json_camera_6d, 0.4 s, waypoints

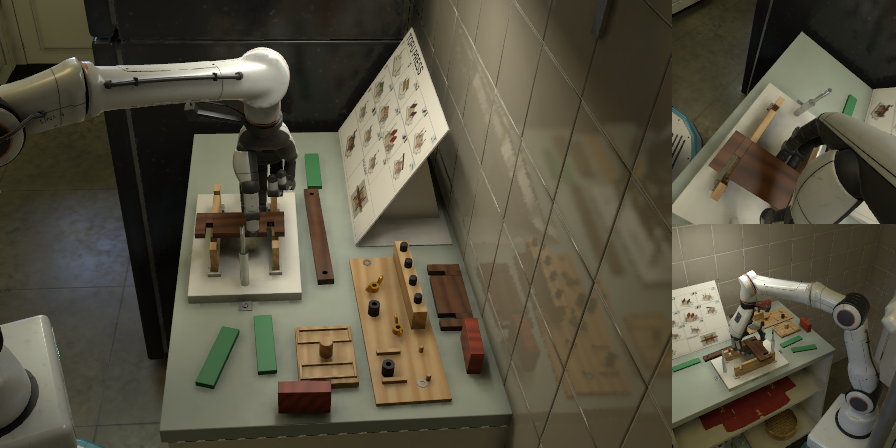R -150 -8 1370, -1 98 22, -8 -22 97, 69, tips 22 21 177, 34 111 178, 9 111 178, -14 57 94, -30 55 85. Base. Camera 950, 3 -78 -62
{"arm": {"position": [-0.150, -0.008, 1.370], "rotation": [-0.997, 0.012, -0.075, -0.076, -0.218, 0.973], "gripper": 0.069, "thumb": [0.022, 0.021, 0.177], "index": [0.034, 0.111, 0.178], "middle": [0.009, 0.111, 0.178], "ring": [-0.014, 0.057, 0.094], "little": [-0.030, 0.055, 0.085]}, "base": [0.000, 0.000, 0.000]}

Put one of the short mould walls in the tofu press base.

{"arm": {"position": [-0.149, -0.003, 1.361], "rotation": [-0.997, 0.012, -0.074, -0.075, -0.217, 0.973], "gripper": 0.068, "thumb": [0.021, 0.022, 0.177], "index": [0.034, 0.112, 0.178], "middle": [0.009, 0.111, 0.178], "ring": [-0.014, 0.057, 0.094], "little": [-0.030, 0.055, 0.085]}, "base": [0.000, 0.000, 0.000]}
